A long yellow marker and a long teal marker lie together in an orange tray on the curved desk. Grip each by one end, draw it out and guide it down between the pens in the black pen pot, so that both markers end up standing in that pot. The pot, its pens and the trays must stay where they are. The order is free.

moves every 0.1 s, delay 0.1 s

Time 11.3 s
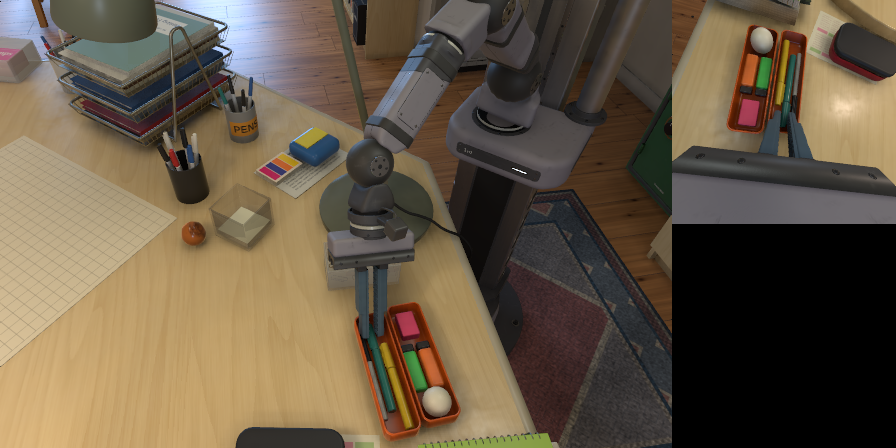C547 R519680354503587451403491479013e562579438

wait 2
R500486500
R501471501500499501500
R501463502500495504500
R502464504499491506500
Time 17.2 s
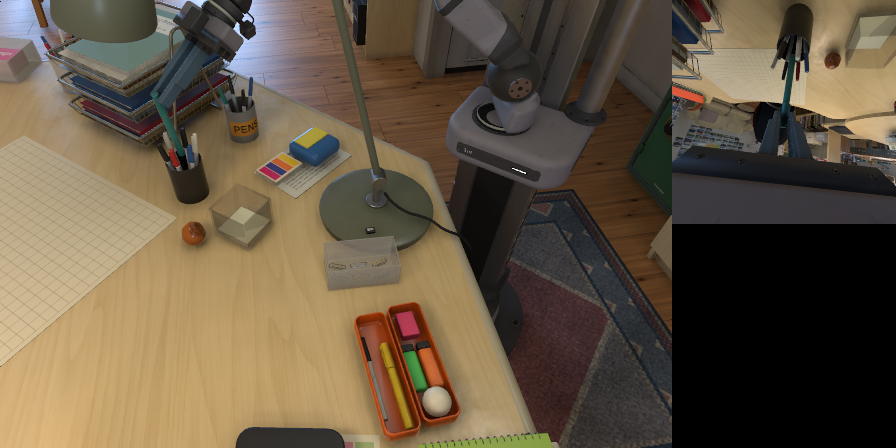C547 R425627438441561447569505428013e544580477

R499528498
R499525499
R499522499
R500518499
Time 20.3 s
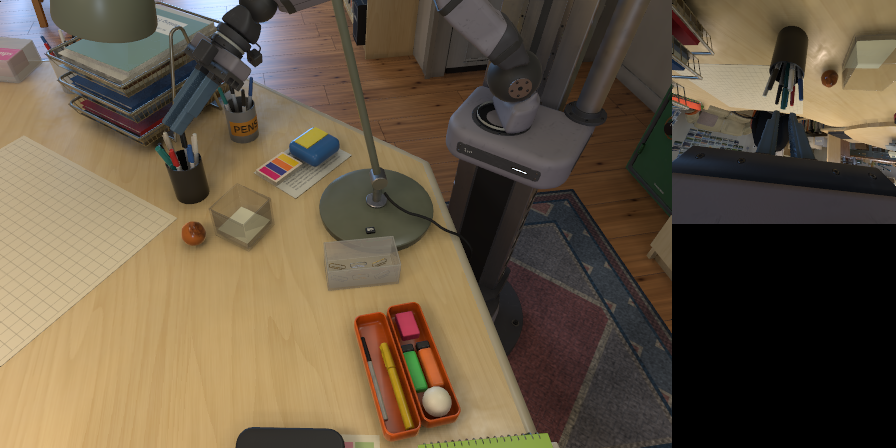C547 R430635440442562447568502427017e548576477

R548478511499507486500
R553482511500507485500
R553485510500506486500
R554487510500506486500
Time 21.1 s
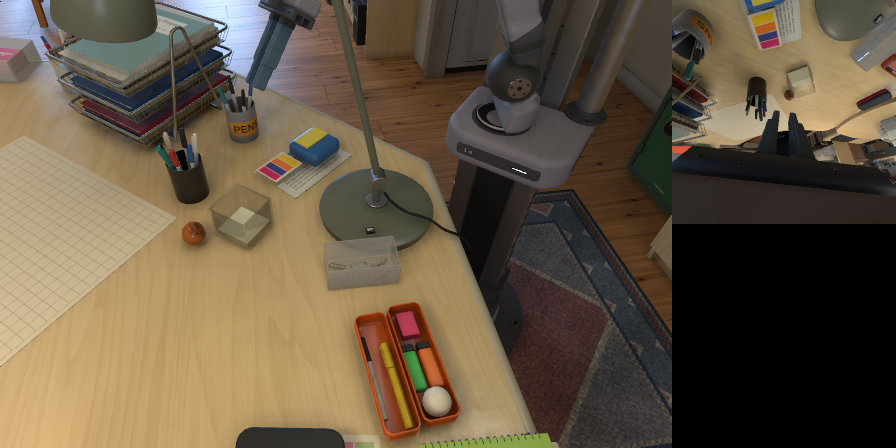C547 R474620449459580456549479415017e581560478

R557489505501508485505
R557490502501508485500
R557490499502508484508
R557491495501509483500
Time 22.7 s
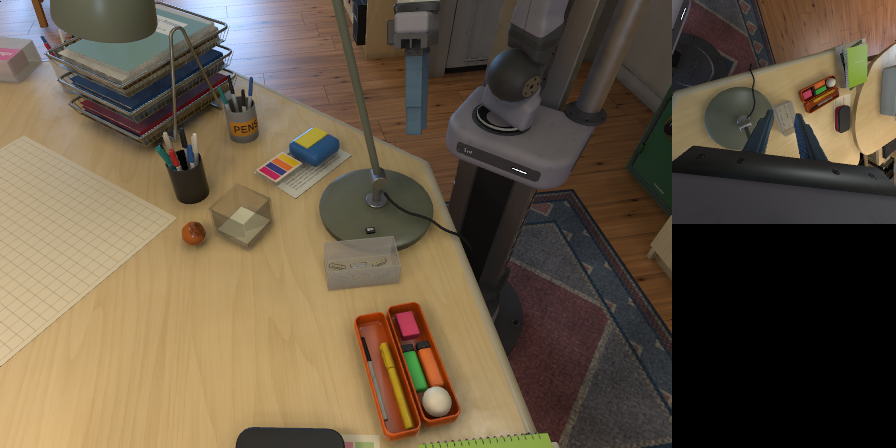C547 R538622406505590456463461415039e597558478

R494525447495515492500
R491526449495516492500
R489527450496516492500
R487527451497516492500
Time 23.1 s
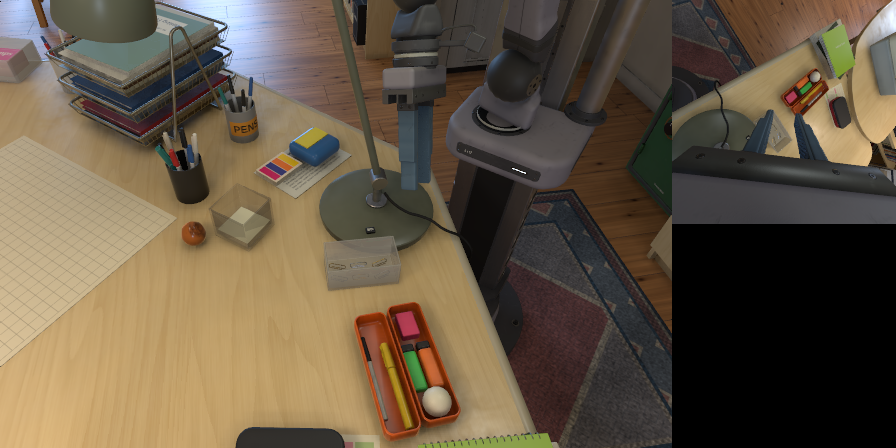C547 R535633385505587451441463429039e587559468

R485528451497516491500
R483528452496515491500
R482529454497515491500
R481530456497515490500
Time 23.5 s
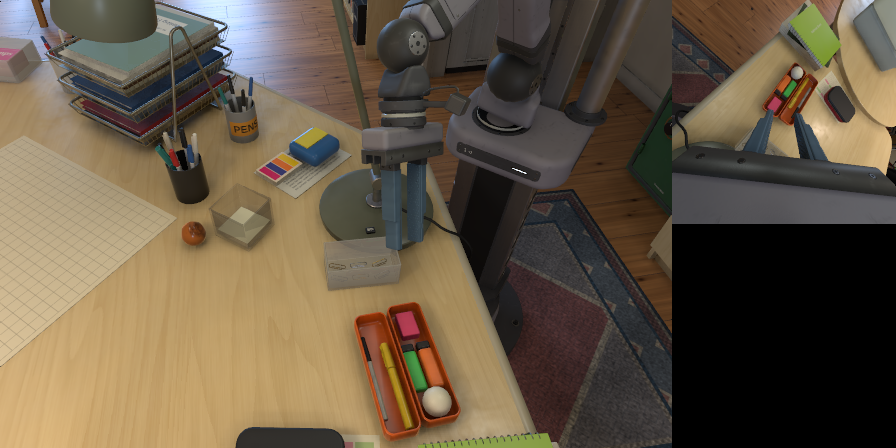C547 R529645365505585447422470445039e575565454

R481531458497515489500
R483533463498515488500
R486533470499514488500
R490531479500513489500
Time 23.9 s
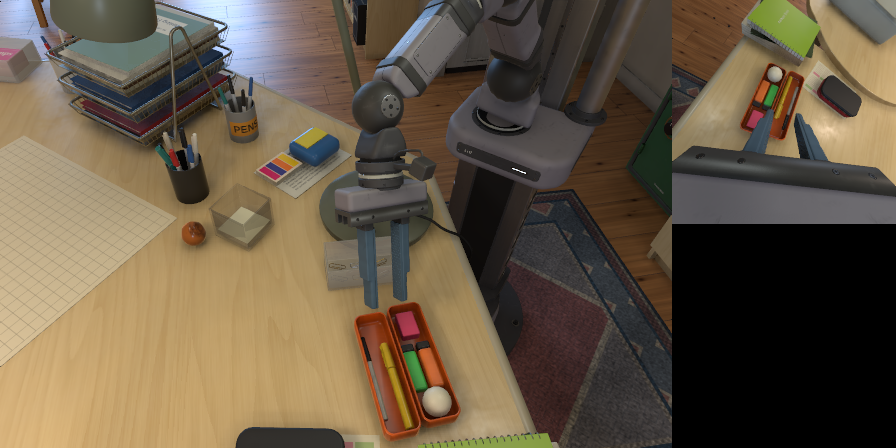C547 R522658349507583444408484464039e564576441

R493526486500511490500
R496520492500508492500
R498515497501506493500
R499509500
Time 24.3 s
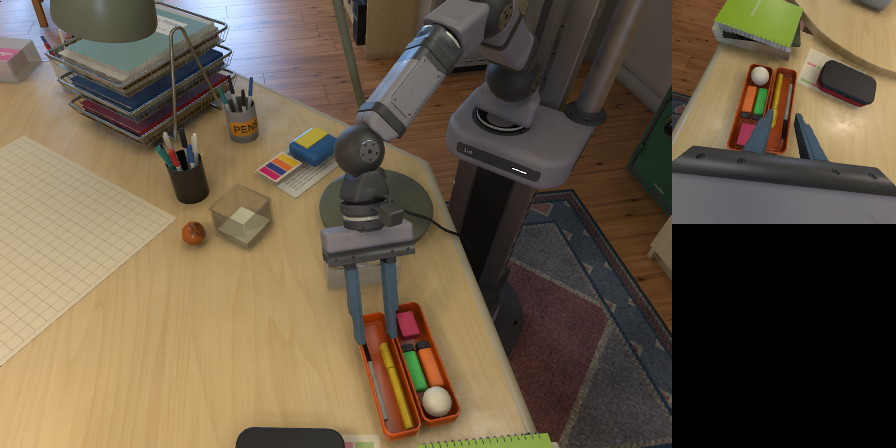C547 R520669344511582444402498478039e559582436

R500503500500501499500
hold
hold
R500502500
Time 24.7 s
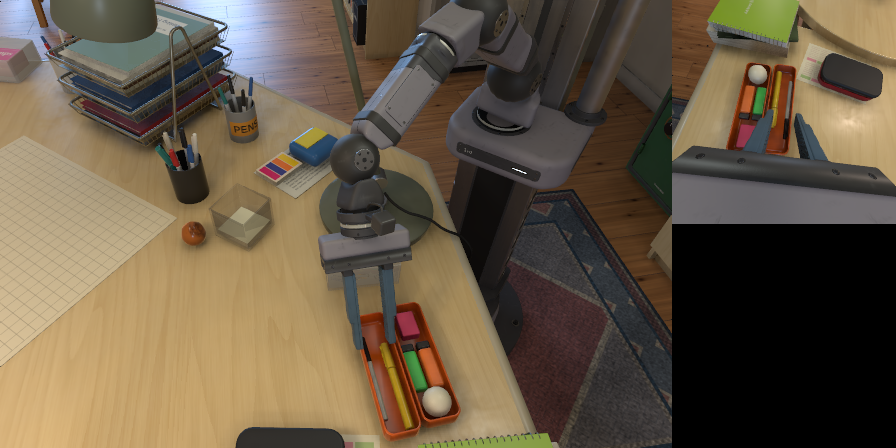C547 R520670344511582444402500480039e559583436

R499506500
R499509500
R499510500
R500510500
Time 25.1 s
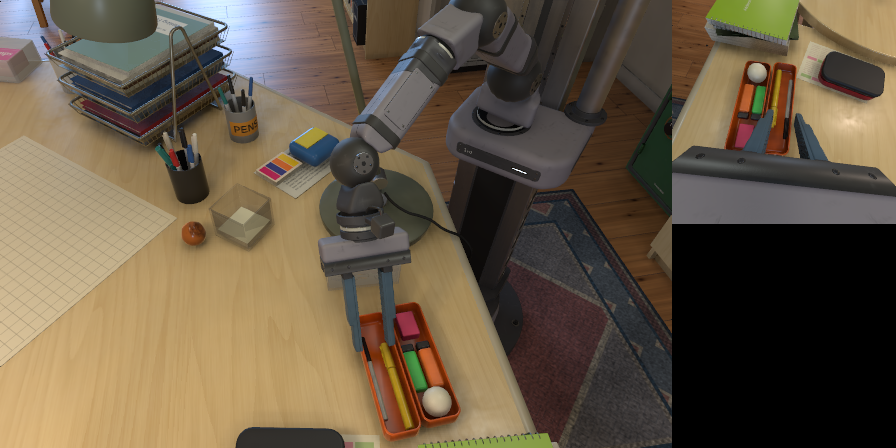C547 R519673344512582444402500480039e558584435

R500509500
R500506500
hold
hold
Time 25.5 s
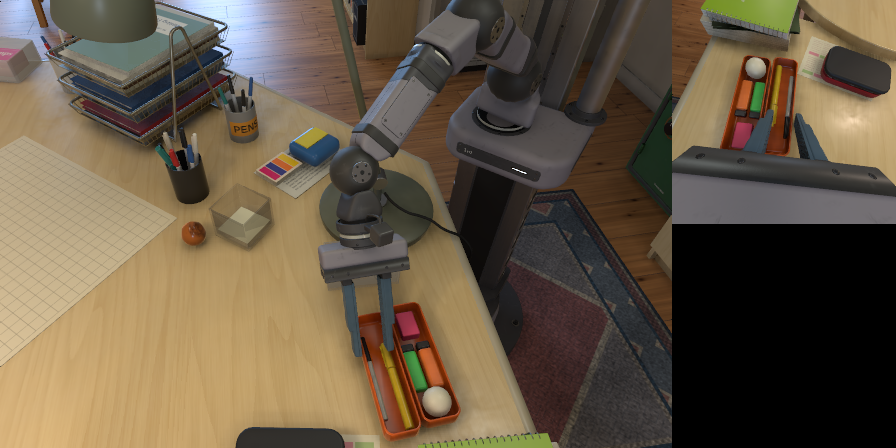C547 R519676344511582444402500480039e558585435

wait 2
R501500500
R501501500
R500502499
R500503499
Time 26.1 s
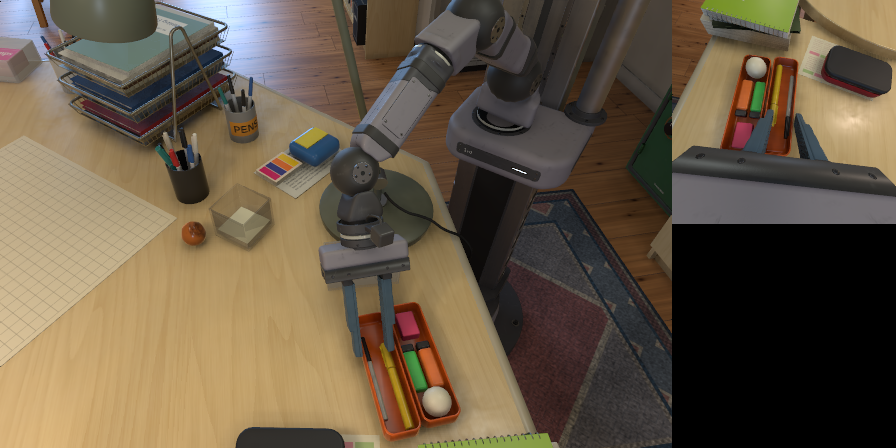C547 R519676344511582444402500480039e558585435

R500503500
R500503501
R500503500
R500504500
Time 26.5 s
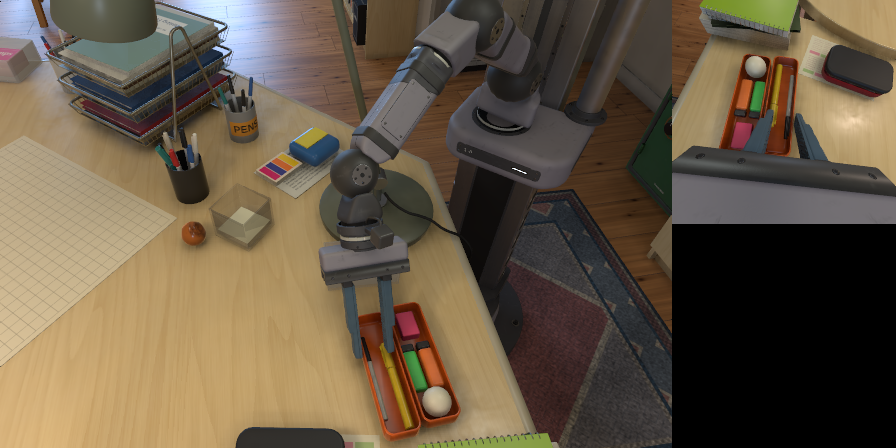C547 R519677344511582444402500480039e558585435

R500500500
hold
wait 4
R499501500
R498501500499501500500
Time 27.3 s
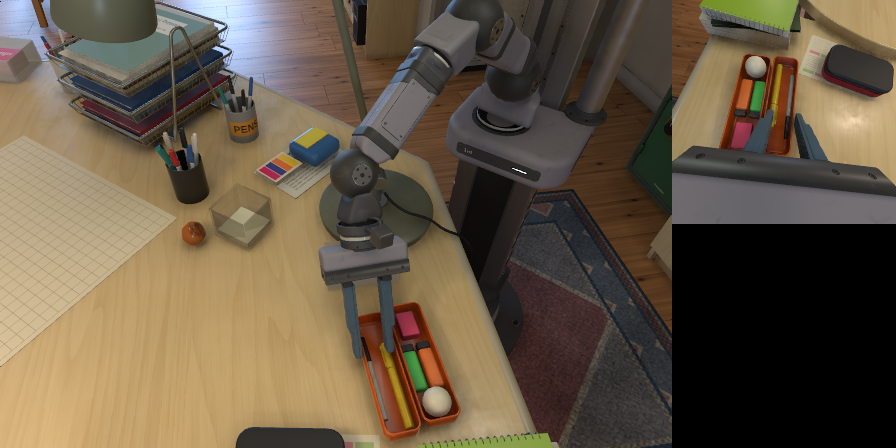C547 R519677344511582444402500480039e558585435

R497502500
R497502499500500500493
R497502499
R497502499
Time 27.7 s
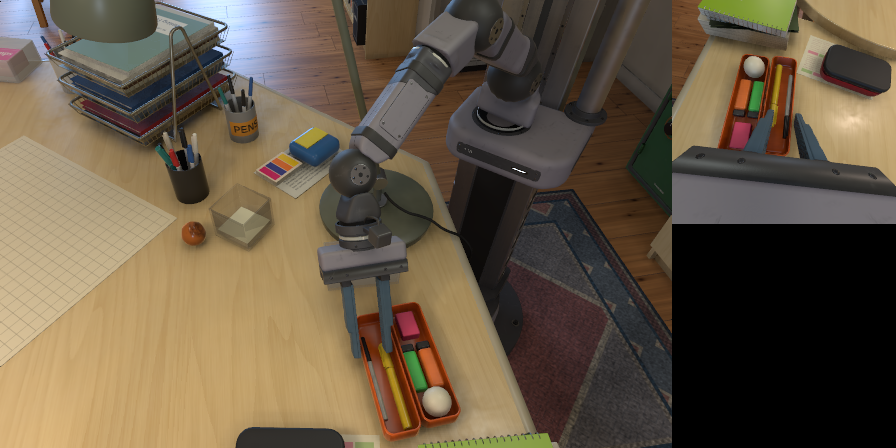C547 R519677344511582443402500480033e557586434

hold
hold
hold
R499501500500500500492
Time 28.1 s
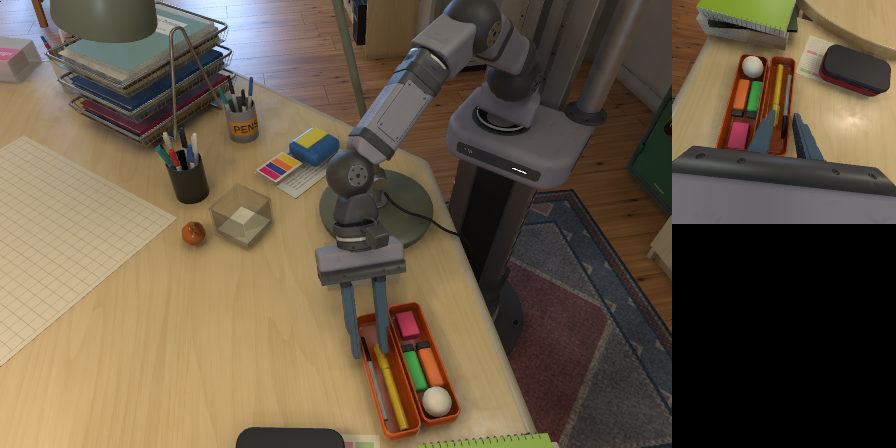C547 R518677344512582443402500480033e557586434

hold
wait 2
R499500500
R498497500
R498495500
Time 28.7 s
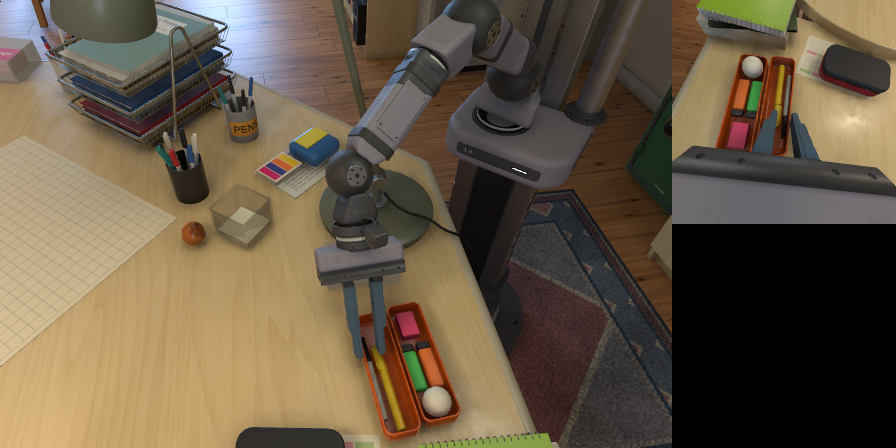C547 R518677344512582443402500480025e557586434

hold
hold
hold
R500493500
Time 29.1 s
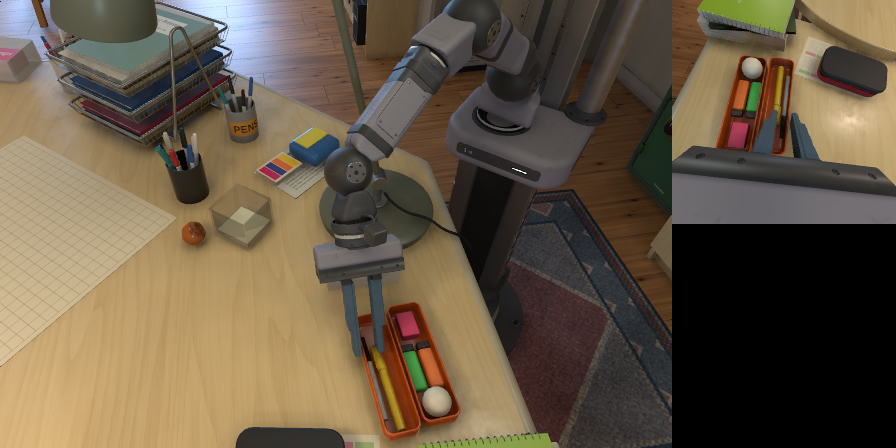C547 R517676344512582443402500480025e557586435

R501486500500500502492
R505487501499500507500
R510493502497500512500
R512499502497500516500
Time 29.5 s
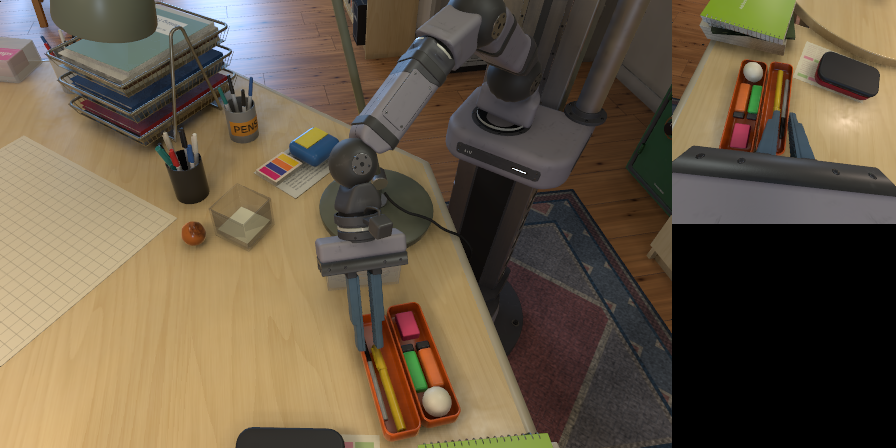C547 R519671344506582442402493480017e562580437

R510503502497500515500
R505507501498500509500
R500510501
R499511500
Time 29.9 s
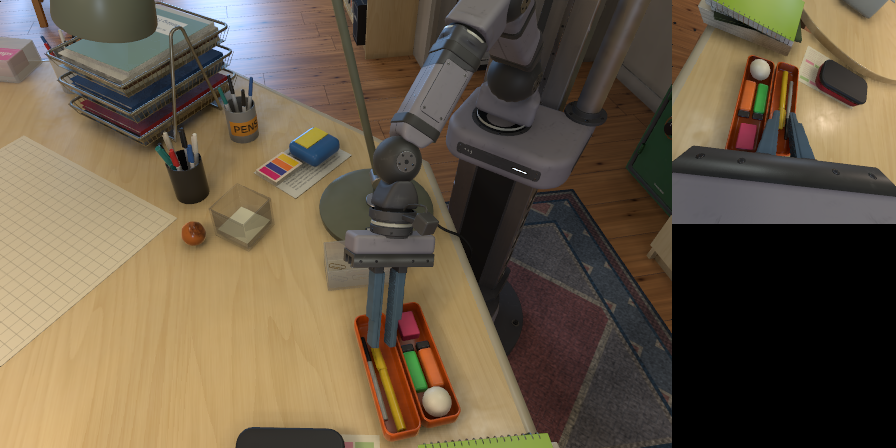C547 R522673345492579439405476481017e567576439

R500509500
R500505500
hold
hold
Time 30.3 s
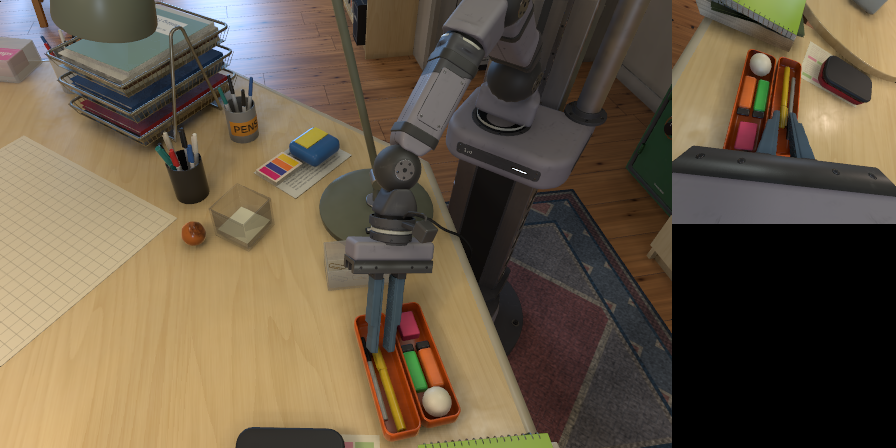C547 R522676345492579439405476481017e566577438

hold
R500501500500500501500
R499503500
R499506500
R499508500
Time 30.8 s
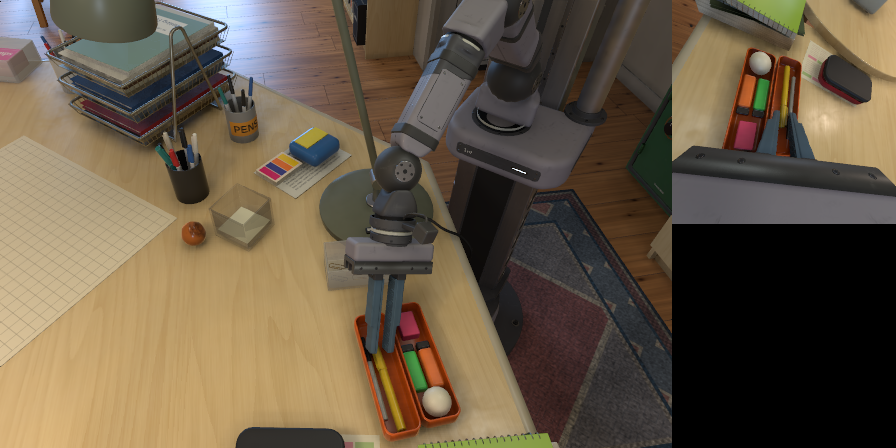C547 R522677345492579439405475481017e566577437

hold
R500502500
hold
hold
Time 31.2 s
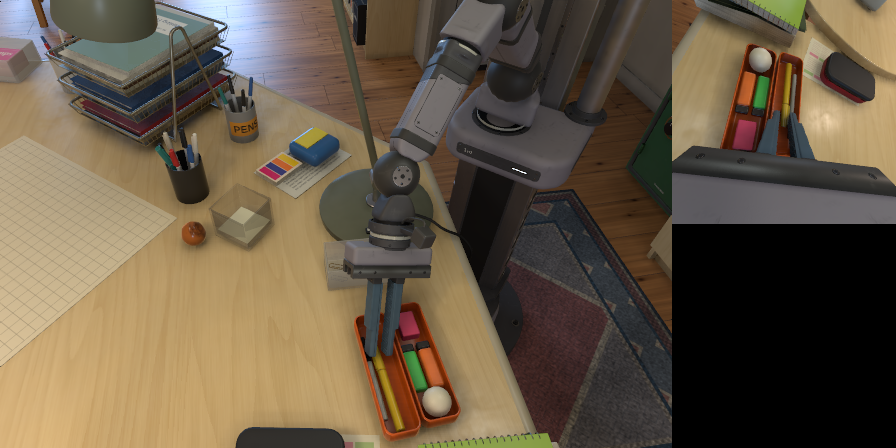C547 R521679345492579439405475481017e566578437

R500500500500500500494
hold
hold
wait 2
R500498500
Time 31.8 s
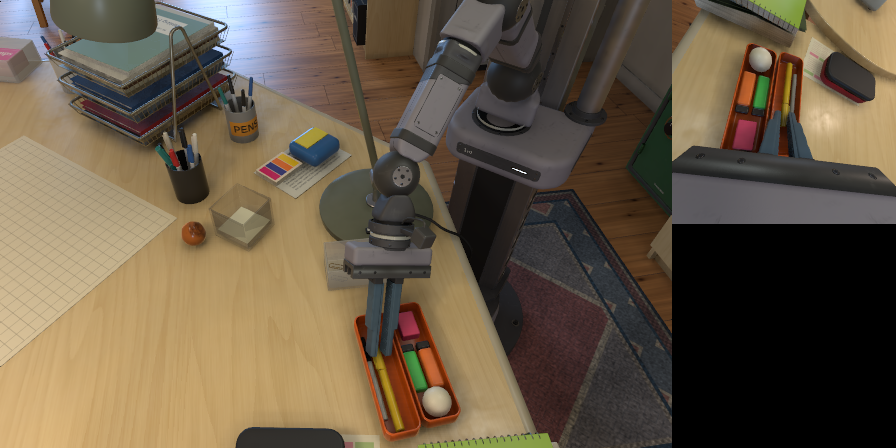C547 R522679345492579439405475481013e566578437

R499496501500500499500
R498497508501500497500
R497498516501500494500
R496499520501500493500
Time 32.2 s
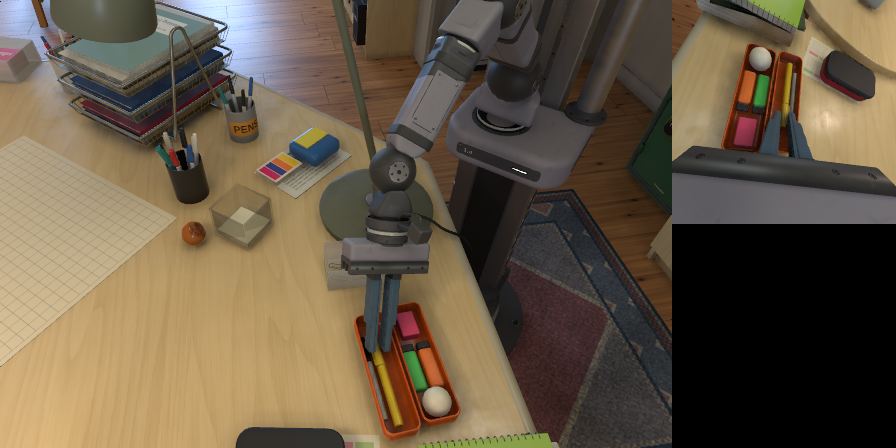C547 R521678348495580440404480481013e565577439

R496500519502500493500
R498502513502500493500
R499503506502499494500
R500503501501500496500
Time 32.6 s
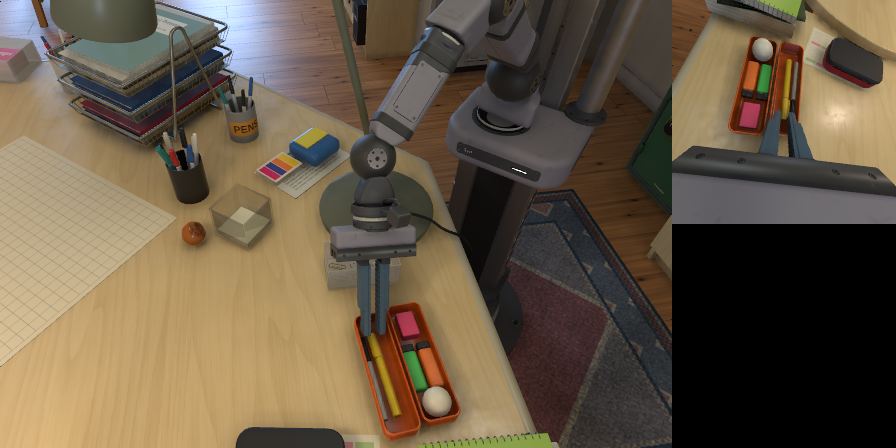C547 R520678354503581442403490480013e562578441

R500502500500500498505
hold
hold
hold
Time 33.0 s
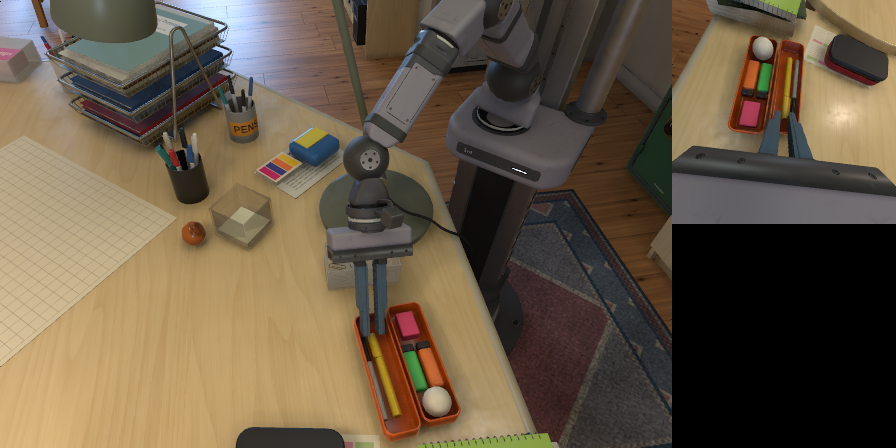C547 R520678354505581442402492480013e561578441

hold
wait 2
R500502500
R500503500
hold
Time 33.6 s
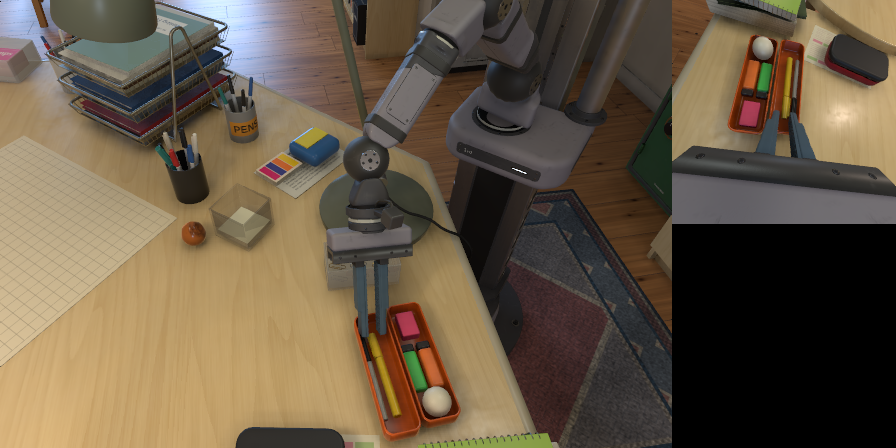C547 R520679354505581442402491480018e561579440

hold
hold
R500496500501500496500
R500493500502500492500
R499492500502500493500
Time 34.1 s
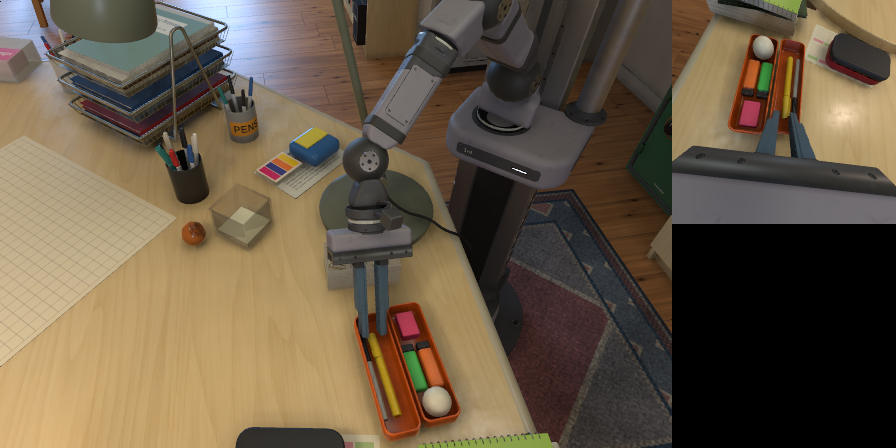C547 R520678354508582443402495480018e559580440

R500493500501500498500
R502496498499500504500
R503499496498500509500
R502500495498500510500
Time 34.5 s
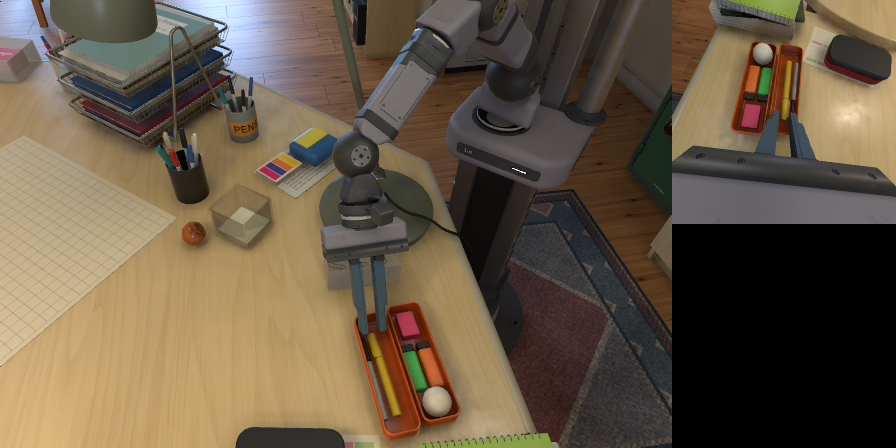C547 R520676353508582443402496480018e561578441

R502500494498501511500
R502500494497501511500
R503500494497500510500
R501500497499500506500
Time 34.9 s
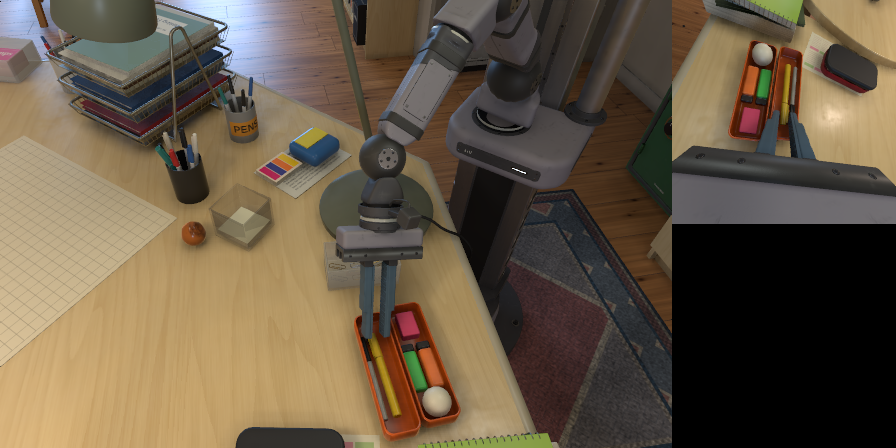C547 R521676351495580440404479481018e566575441

hold
hold
R499501499
R498503499
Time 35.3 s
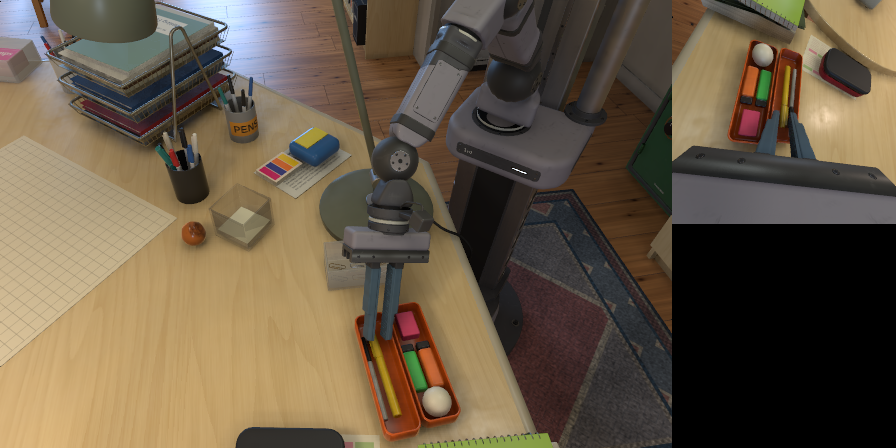C547 R521676350492579440405476481018e566575441

R498506499
R499507499
R500505500
R500503500
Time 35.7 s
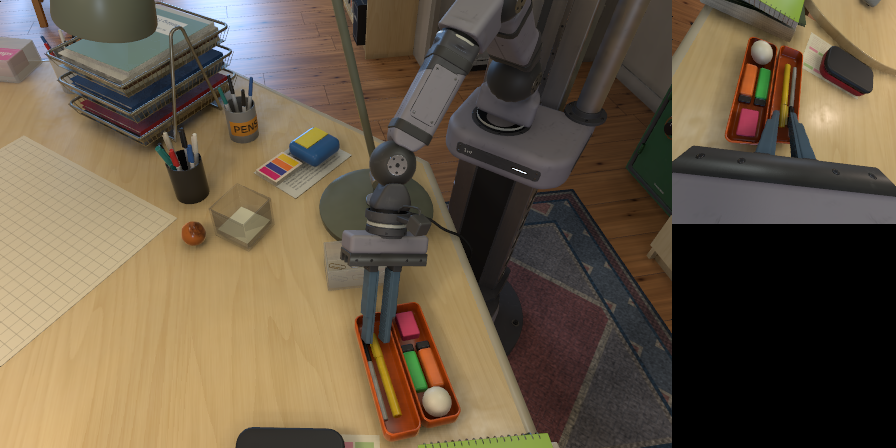C547 R521678350492579440405476481018e565576440

hold
hold
R500500500500500500493
hold
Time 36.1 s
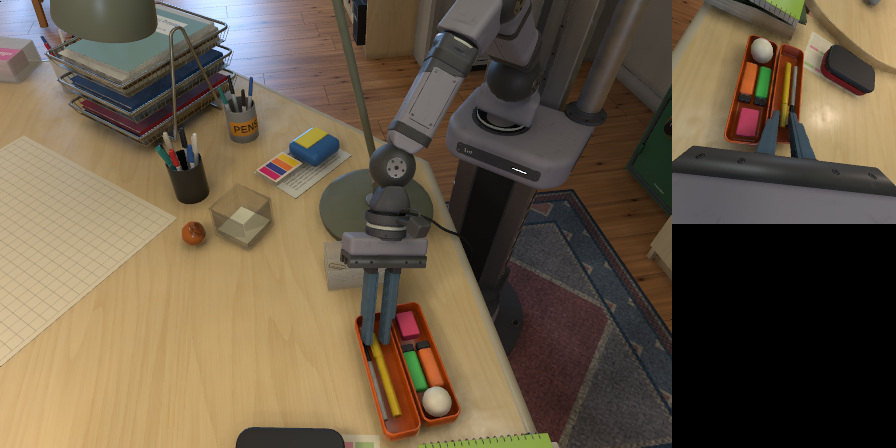C547 R520679350492579440405476481018e565576439

hold
hold
hold
R500498500500500500497
R500496501500500499497
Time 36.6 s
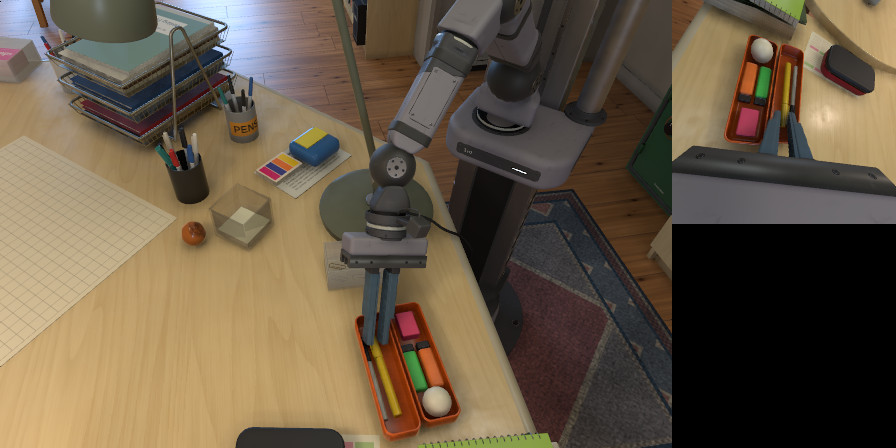C547 R521679350492579440405476481014e565576440

R499496506501500494500
R498498512502500490500
R498501511502500489500
R500503506502500492500
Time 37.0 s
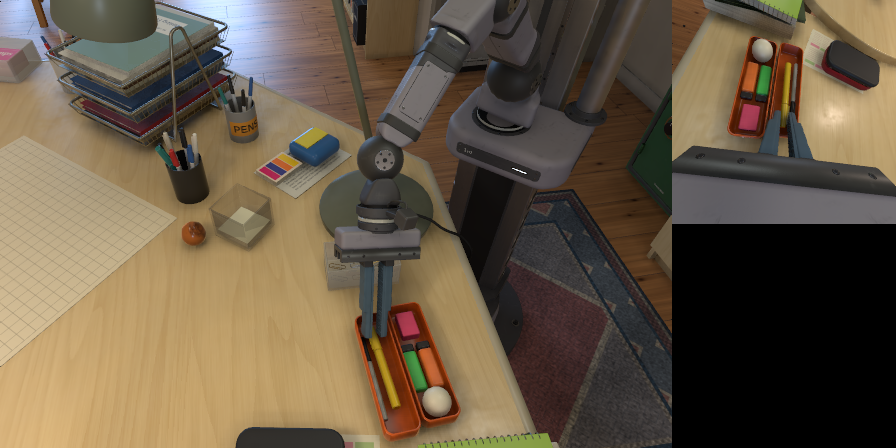C547 R520678353501581441403488481014e563577441

R500503502501500496500
R500502500500500499505
hold
hold
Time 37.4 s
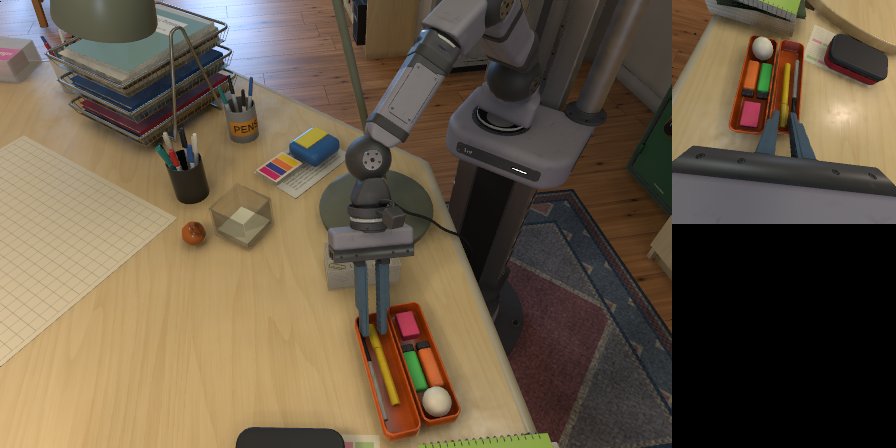C547 R520679354504581442402491481019e561578441

R500501499
R500502500
R500502500
hold
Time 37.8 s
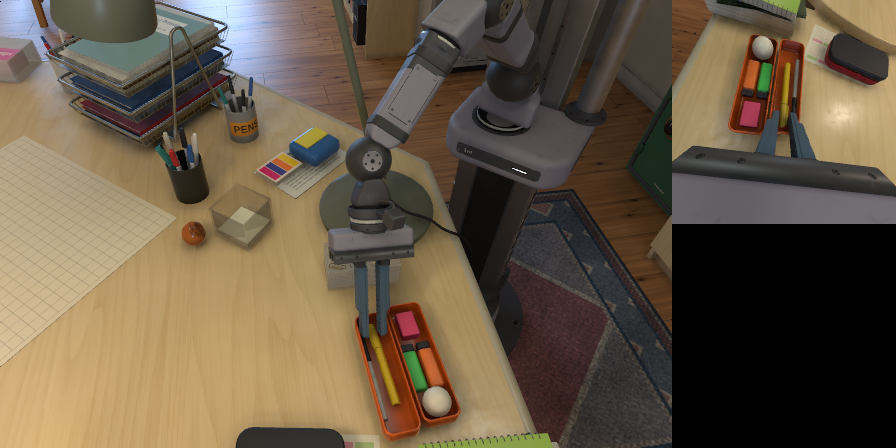C547 R520679354504581442402491481019e561578440

hold
R500500500500500500482
hold
hold
hold
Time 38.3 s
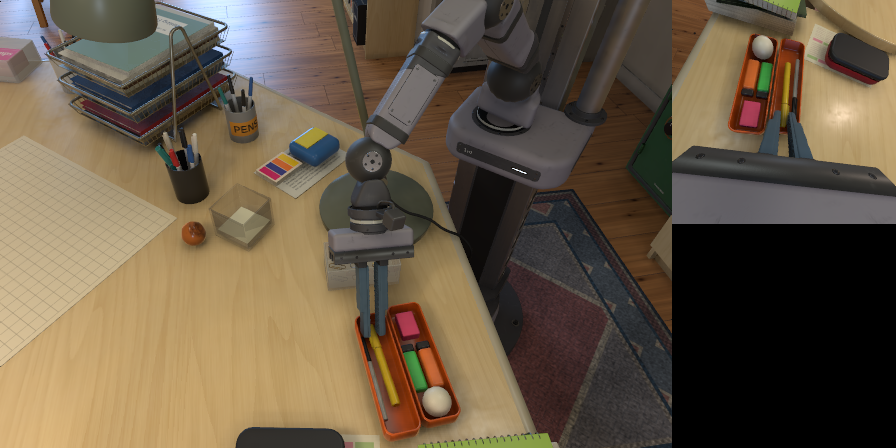C547 R520679354504581442402491481014e561578440

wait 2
R500486500
R501472500500499500500
R501464502501495503500
R502465505501491506500
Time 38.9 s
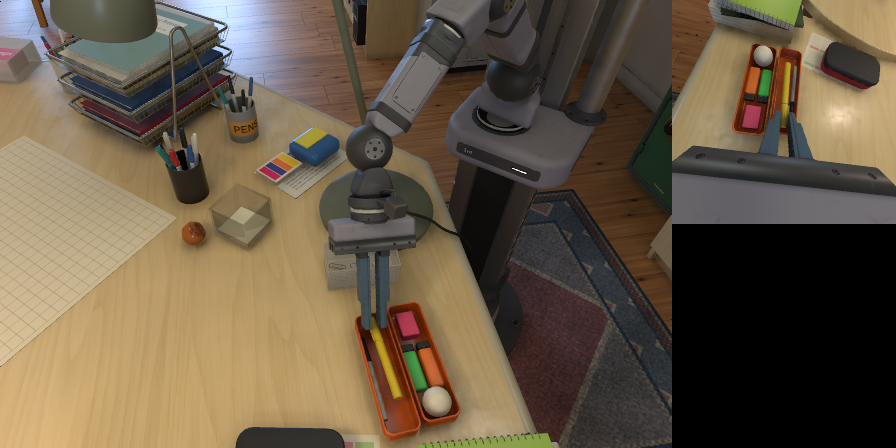C547 R520670354504582442403489478014e564575443

R505464511502487509500
R509464518503485510500
R513465526505484510500
R514467532506484509500
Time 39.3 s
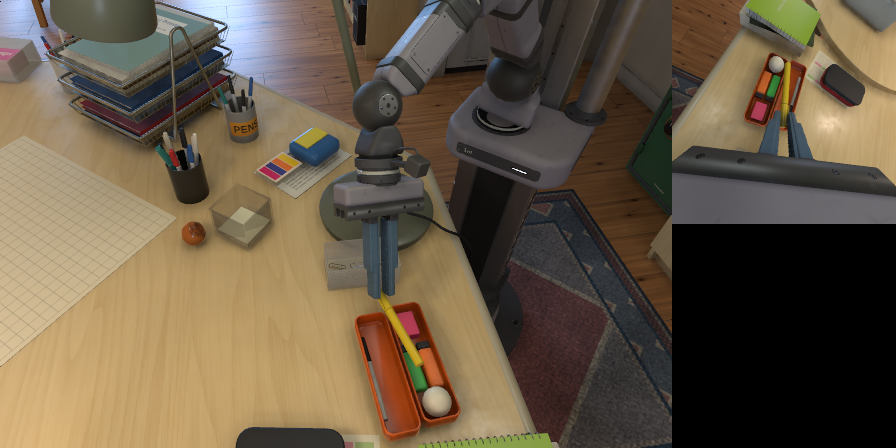C547 R524655361504585447412478458014e571568450

R515466537506484509500
R516467541506484508500
R516467543505484507500
R515468545505484507500
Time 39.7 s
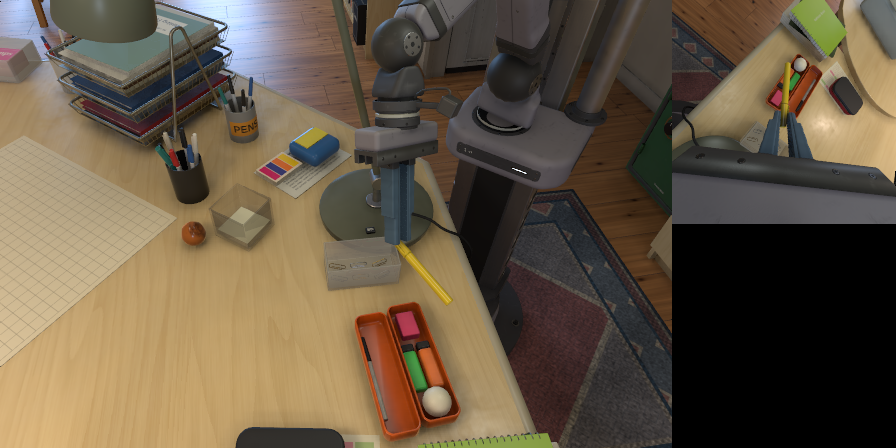C547 R530640378505589454428472437014e581561462

R514469546505484507500
R513470547505485507500
R510472548505485507500
R507473549505485507500
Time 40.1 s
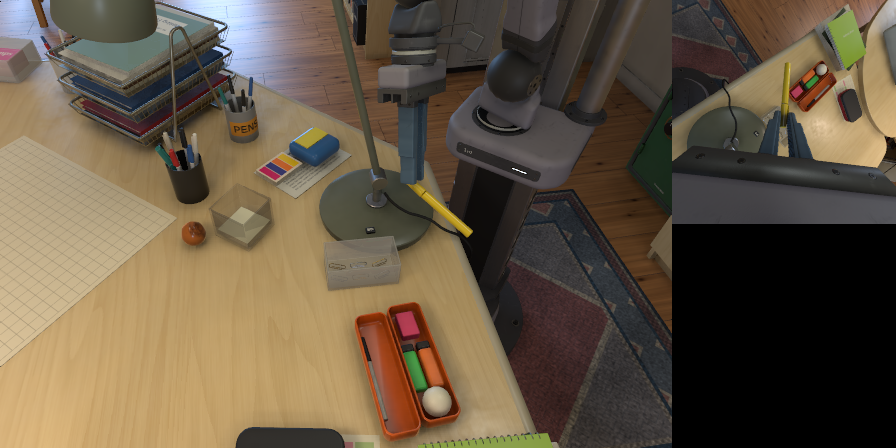C547 R536627398504592461447469421014e592558474

R504475551506485507500
R500476552505485507500
R496478552505486508500
R491480552505487509500
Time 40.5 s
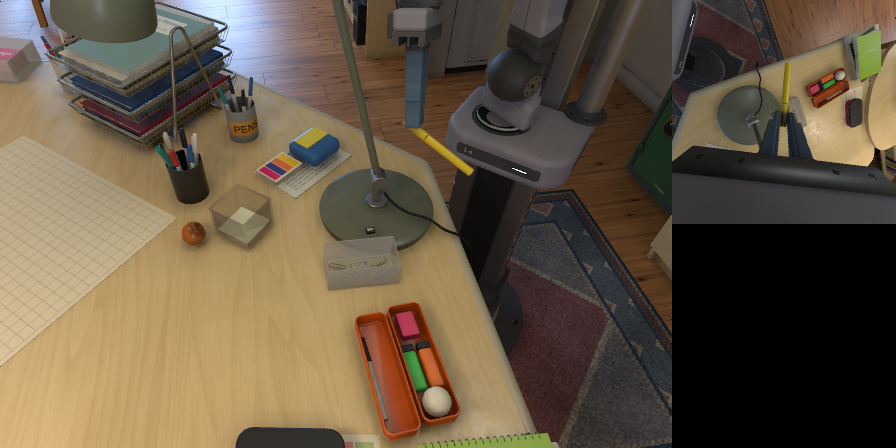C547 R536617419501595468469470410014e601558480

R485483552505487510500
R477486549504487511500
R467491545503487512500
R458495539502488514500
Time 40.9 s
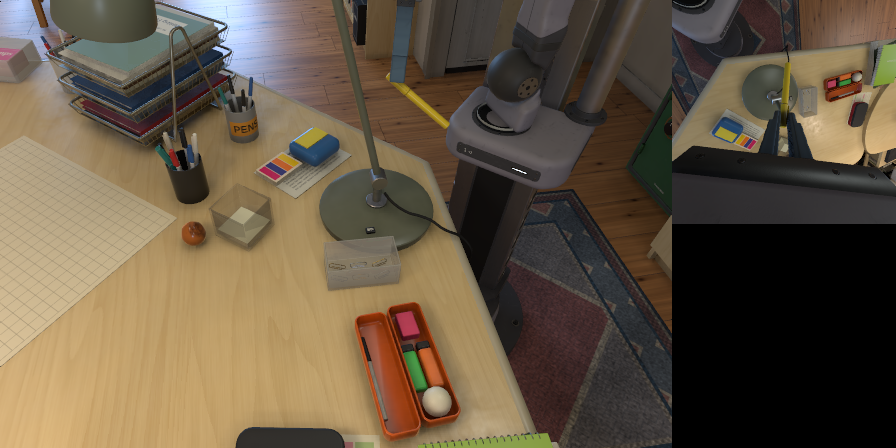C547 R527610440492596472491471405014e605558480

R451499533502490515500
R446500527502491515500
R443501521501492515500
R441501516501493515500
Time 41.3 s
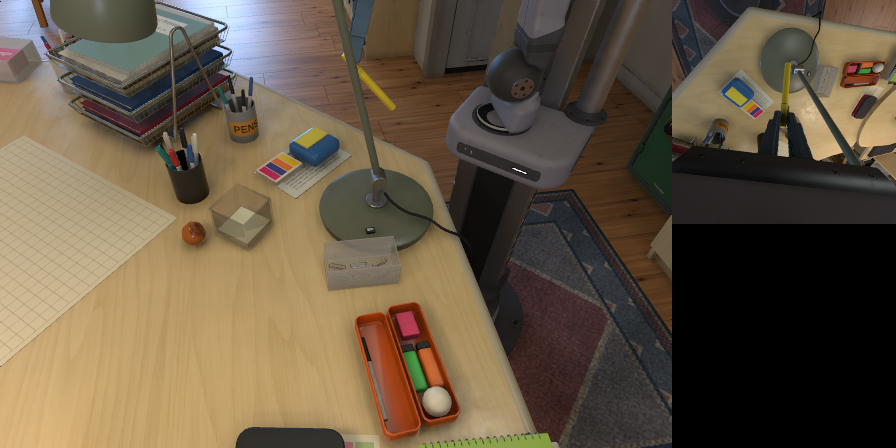C547 R506610452477593471511473404014e597558477

R440500510501493515500
R439499504500492514500
R439499497500492514500
R439499493500493514500
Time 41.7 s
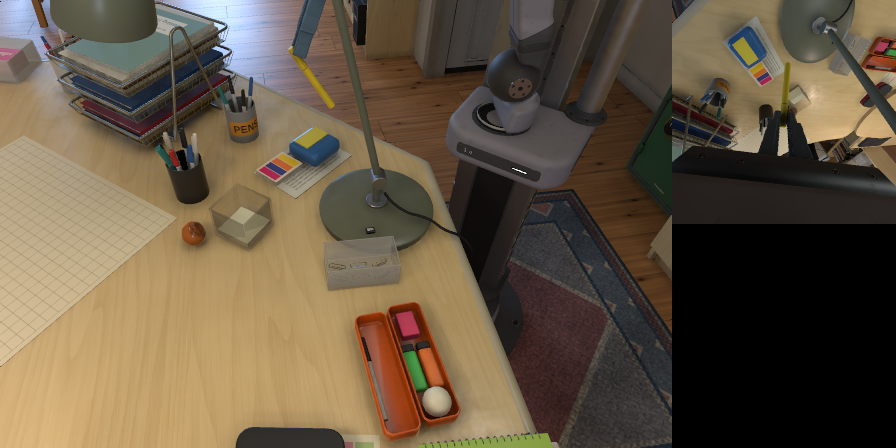C547 R481610455463587468527478406014e583559477

R441498488500493513500
R441498486500492513500
R442498484499492513500
R443497483499492513500
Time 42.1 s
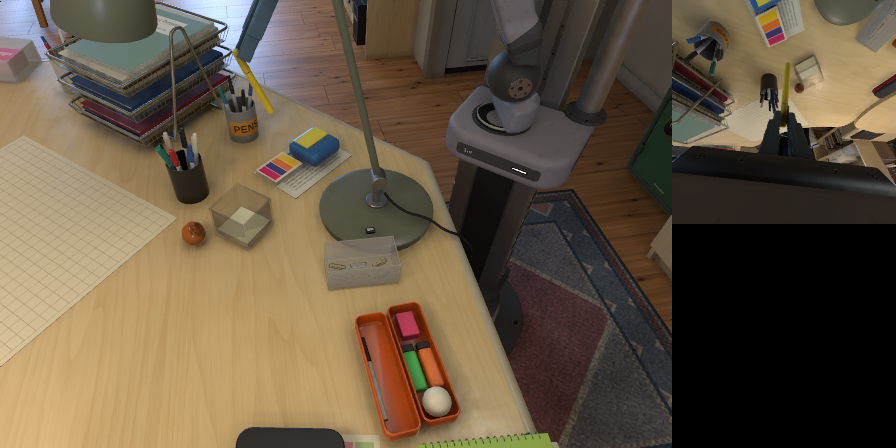C547 R457609450452580464541484410014e567564477

R442497483500492513500
R444499484501491513500
R452501486501490512500
R462502489501490511500
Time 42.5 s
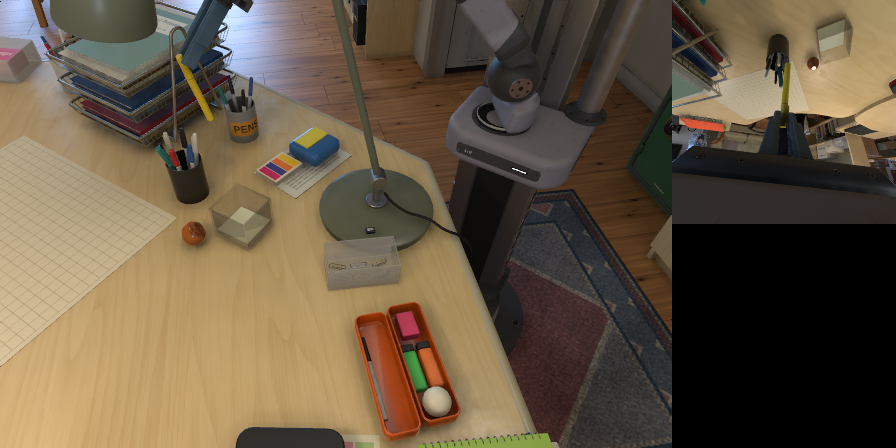C547 R435609443444572458555494417014e548575476

R475503492501491508500
R487504495502492505500
R495502498
hold
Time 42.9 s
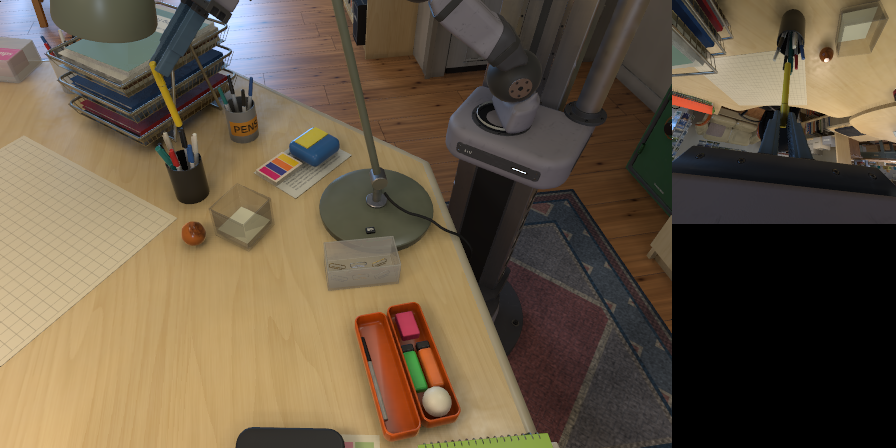C547 R427610441444568453564500423014e541583476

R500500500
hold
R500502500
R500508500
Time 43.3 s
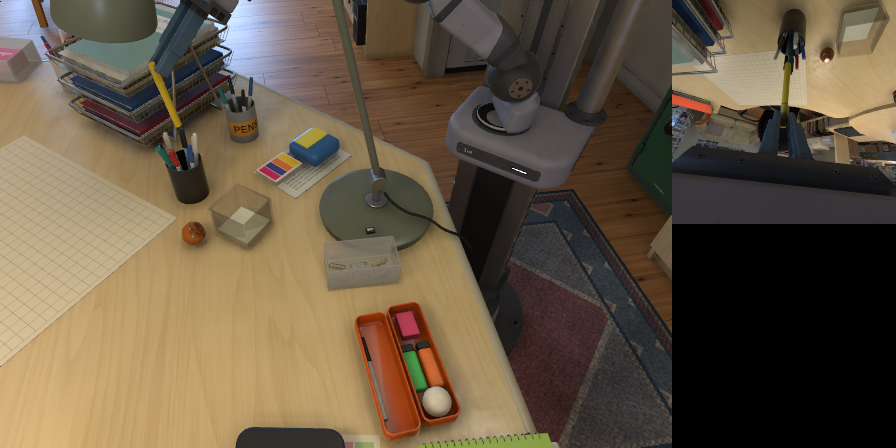C547 R427610441444568453564500423014e541583476

R500516500501500499500
R500523499
R500528499
R499530499
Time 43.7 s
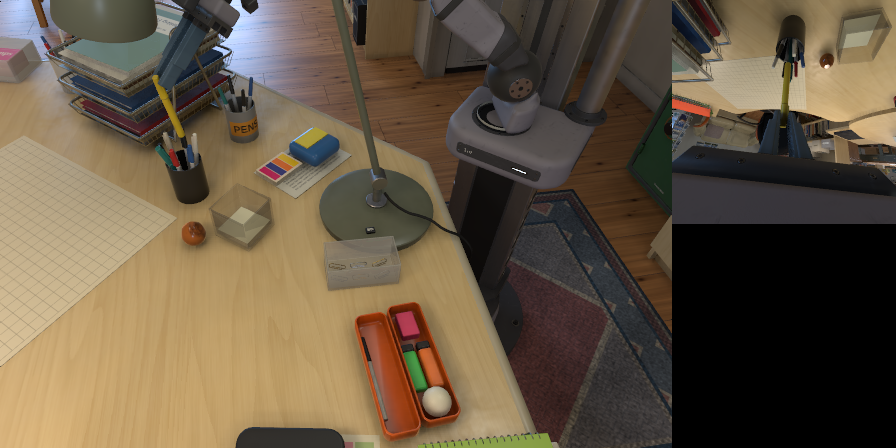C547 R427620441444569454564500423014e543581476

R499531499
R499533499
R499531499
R499527499
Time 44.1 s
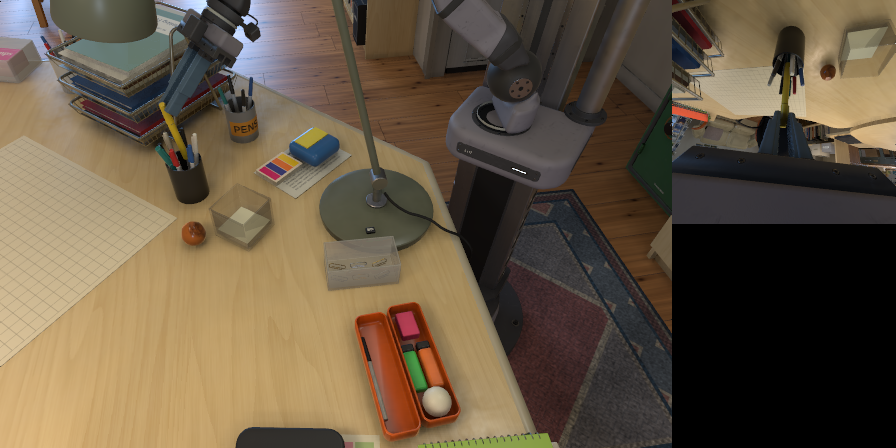C547 R427633440444569454564500423014e543580475

R499523499
R499519499
R499515499
R499508499
